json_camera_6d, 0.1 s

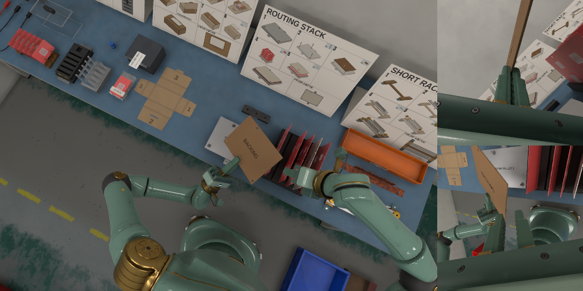R 209 79 789, -38 -10 92, 88 28 39, 17. L 65 51 948, 67 -67 -32, 59 21 78, 2. Base. Camera 1101, 0 -20 -98
{"right": {"position": [0.209, 0.079, 0.789], "rotation": [0.293, -0.956, 0.018, 0.877, 0.276, 0.394], "gripper": 0.017}, "left": {"position": [0.065, 0.051, 0.948], "rotation": [0.457, 0.713, -0.531, 0.586, 0.208, 0.784], "gripper": 0.002}, "base": [0.000, 0.000, 0.000]}

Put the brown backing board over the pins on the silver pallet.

{"right": {"position": [0.209, 0.085, 0.811], "rotation": [0.337, -0.939, -0.076, 0.911, 0.304, 0.280], "gripper": 0.017}, "left": {"position": [0.060, 0.048, 0.964], "rotation": [0.572, 0.665, -0.480, 0.478, 0.205, 0.854], "gripper": 0.000}, "base": [0.000, 0.000, 0.000]}
